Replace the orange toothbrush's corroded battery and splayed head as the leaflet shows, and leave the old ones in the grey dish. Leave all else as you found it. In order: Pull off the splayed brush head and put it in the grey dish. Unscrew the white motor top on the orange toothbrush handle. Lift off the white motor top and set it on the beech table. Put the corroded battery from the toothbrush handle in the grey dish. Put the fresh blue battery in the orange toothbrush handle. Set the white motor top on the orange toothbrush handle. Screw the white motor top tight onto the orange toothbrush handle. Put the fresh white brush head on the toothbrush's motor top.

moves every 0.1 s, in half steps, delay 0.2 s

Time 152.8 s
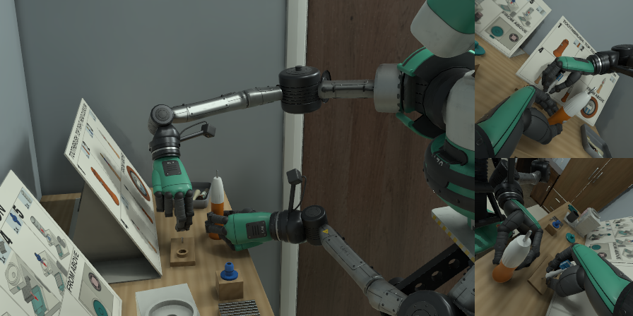C520 R470627499500600500533500406005t515535624i524555626m507554626r490542556l478541551e535568550 L488628509443521580582500558019t513473624i521439625m505439625r490457556l478458551e573625411

L500500500i497518493
Lt501470489i497514495m500514494
Lt500489497i499505498m500505498
Lt500501500i501500500m500499500
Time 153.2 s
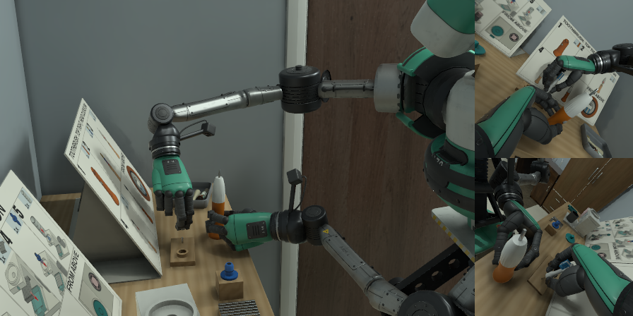C520 R470627499500600500533500406005t516535624i524555626m507554626r490543555l478541551e535568550 L488628510444521580582500558019t513473624i524439625m505439625r490457556l478458551e573625411

Lt500501500i501499500
Lt500501500i500498500m500498500
Lt500501500i500498500m500498500
Lt500504500i500495500m500493500r500501501l500501501
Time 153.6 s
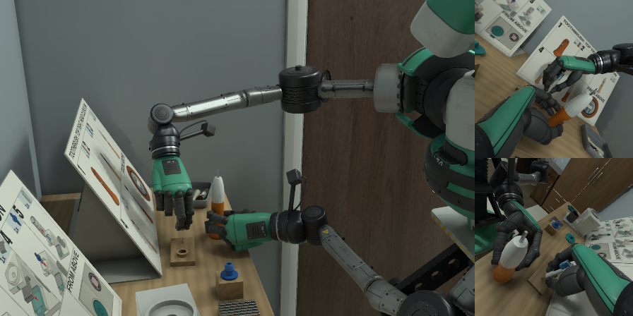C520 R470627499500600500533500406005t516535624i524555626m507554626r490543555l478541551e535568550 L488629509443521580582500558024t514476624i525437625m505437626r490457556l478458551e573625411

Lt501508500i500489500m500489500r500500503l501503503
Li499489500m501489499r500502506l500501504
L500498500t501504500i499492500r500501503l500501503
Lm501497500r500503504l500501505
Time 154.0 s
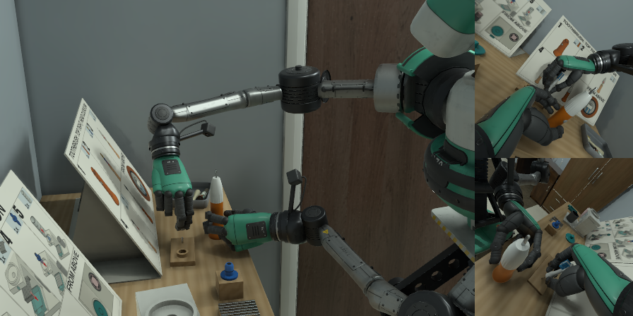C520 R470627499500600500533500406005t516535624i524555626m507554626r490543555l478541551e535568550 L488628510444521580582500558038t514481624i525429625m505428626r490458558l478460553e573625411

Lr500502503l501501504
Lr500501503l501500504
Lr500500502
Lt500499500
